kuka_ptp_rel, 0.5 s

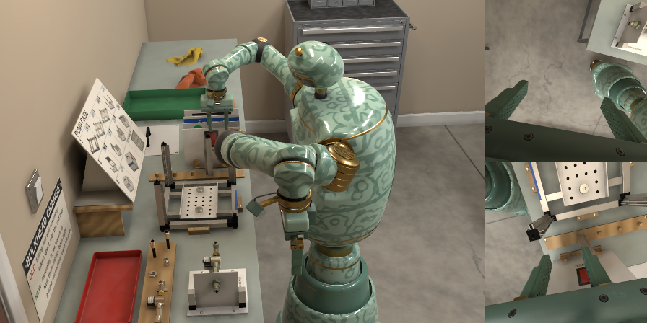R joints 122 65 -102 127 -113 112 -65, 384 -277 237, 1 0 -100, 100 -1 1, 46. L joints 121 11 63 99 13 135 10, 228 579 386, 0 0 -100, 0 -100 0, 110. Torso joints 314. Base. Camera 361 1513 1187, -3 -85 -52, -100 5 -3

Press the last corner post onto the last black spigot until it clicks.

R: PTP_REL {A1 -1.43, A2 0.23, A3 -2.06, A4 -8.55, A5 -1.86, A6 -1.46, A7 -8.72}
